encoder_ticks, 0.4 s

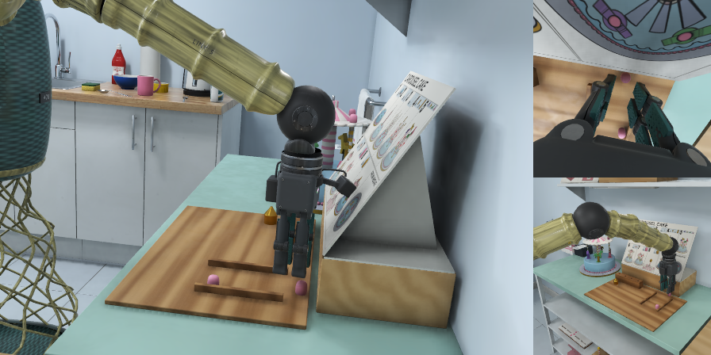R joints 120 41 21 64 -44 -63 7, 873 -601 904, 0 0 -100, -17 -99 0, 32. Torso joints 610. Base. Camera 852 -1409 1244, -4 97 -25, 100 6 8
3413,2514,2287,2774,1551,1331,2125,32,610,0,0,2048

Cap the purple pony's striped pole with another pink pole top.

3385,2518,2299,2771,1543,1350,2129,32,610,0,0,2048
